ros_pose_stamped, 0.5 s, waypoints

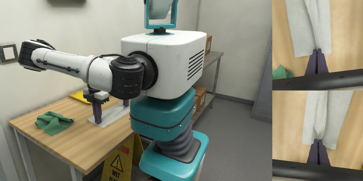R 370 -208 22, 0 0 -100, 100 -5 0, 3. L 383 18 21, 0 0 -100, -100 5 0, 3. Base. Camera -230 632 536, 49 -78 -38, -85 -53 -1
right_pose: {position: {x: 0.3698, y: -0.2081, z: 0.0222}, orientation: {x: 0.725, y: 0.689, z: 0.002, w: 0.000}}
right_gripper: {position: 0.0025}
left_pose: {position: {x: 0.3833, y: 0.0184, z: 0.0212}, orientation: {x: 0.689, y: -0.724, z: -0.002, w: 0.001}}
left_gripper: {position: 0.0026}
base: {forward: 0.0000, left: 0.0000, turn_left: 0.000}

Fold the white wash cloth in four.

right_pose: {position: {x: 0.3688, y: -0.2089, z: 0.0113}, orientation: {x: 0.725, y: 0.689, z: -0.002, w: -0.003}}
right_gripper: {position: 0.0011}
left_pose: {position: {x: 0.3837, y: 0.0187, z: 0.0113}, orientation: {x: 0.689, y: -0.725, z: -0.004, w: 0.004}}
left_gripper: {position: 0.0040}
base: {forward: 0.0000, left: -0.0001, turn_left: 0.000}
